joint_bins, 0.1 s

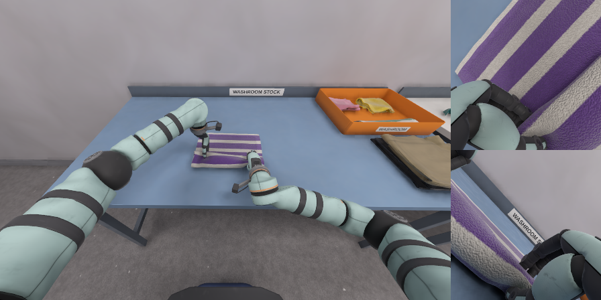R joints 52 40 -58 114 15 -94 108, 569 -97 826, 53 -1 -85, 85 -2 53, 17, tips 13 26 104, 18 54 105, 3 55 105. L joints 82 25 -51 55 99 -111 75, 610 84 828, -54 1 -84, -84 2 54, 13, tips 13 -26 105, 18 -50 106, 4 -52 105. Torso joints 179. Base. Head 0 34. Camera 191 -1 1296, 69 0 -72, 0 -100 0

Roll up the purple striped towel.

128 128 128 127 128 129 128 0 128 125 130 128 130 129 128 129 128 128 128 128 128 128 128 128 27 128 128 128 128 128 128 128 128 128 128 128 128 128 128 128
